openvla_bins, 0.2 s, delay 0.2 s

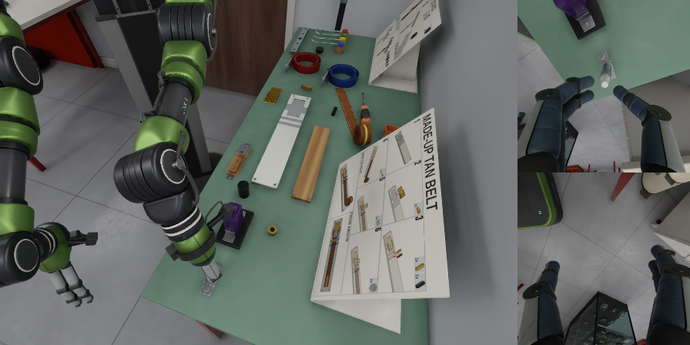R -401 215 599, 1 61 79, 33 74 -58, 126, tips 0 -75 146, 12 74 147, -12 74 147. L -113 174 521, -4 57 82, 64 64 -41, 27, tips 0 23 145, 12 -22 147, -12 -21 146. Base. Camera 1507, -1 -61 -79

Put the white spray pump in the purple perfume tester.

128 128 128 128 128 128 255 128 128 128 128 128 128 128 128 128 127 132 131 128 128 128 47 128 126 128 128 130 128 128 129 128 128 128 128
